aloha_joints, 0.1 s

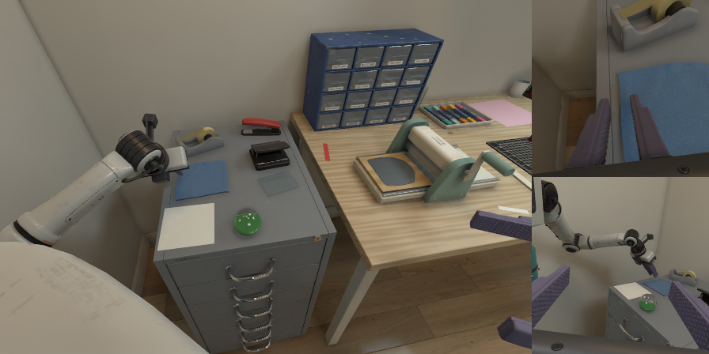R joints 28 29 -9 101 -59 89 -54, 396 -78 277, -21 98 -7, 98 21 -6, 128. L joints -10 49 15 109 -158 77 54, 452 583 46, 47 45 -76, 74 -67 6, 26. Torso joints 317. Camera 139 47 533, 61 42 -67, 57 -82 0
[-0.170, 0.857, 0.263, 1.908, -2.764, 1.335, 0.944, 0.20, 0.483, 0.507, -0.157, 1.765, -1.034, 1.557, -0.944, 1.00, 0.317]

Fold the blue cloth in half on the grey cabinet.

[-0.177, 0.832, 0.247, 1.874, -2.791, 1.279, 0.947, 0.20, 0.484, 0.507, -0.157, 1.765, -1.033, 1.557, -0.944, 1.00, 0.317]
